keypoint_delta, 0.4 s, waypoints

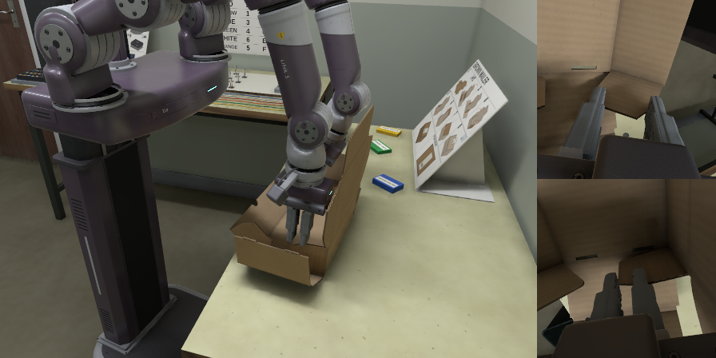R 62 464 614, -4 100 1, 91 4 -41, 15. L 86 462 853, -39 90 20, -82 -44 37, 42. Base. Camera 549, 1 49 87, 100 -1 0

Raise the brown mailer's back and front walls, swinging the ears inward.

R500505499497500503505500500 L501499501533524482531503482 B500500500
